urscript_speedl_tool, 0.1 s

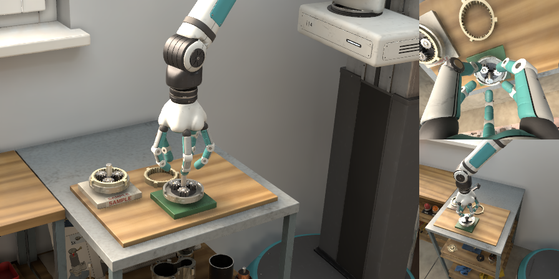R -35 701 1384, 0 100 0, 76 1 -65, 55, tips 0 -36 147, 33 -11 147, 21 29 146, -21 29 146, -34 -11 146. Camera 812, 2 42 91, 100 -4 0

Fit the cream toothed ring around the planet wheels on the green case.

speedl(in_tool([0.071, -0.208, 0.049, -0.07, 0.04, 0.46]), a=5)
rq_move(132)
set_thumb([0.000, -0.041, -0.003])
set_index([0.033, -0.011, -0.003])
set_middle([0.019, 0.031, -0.002])
set_ring([-0.014, 0.028, -0.002])
set_little([-0.032, -0.011, -0.003])
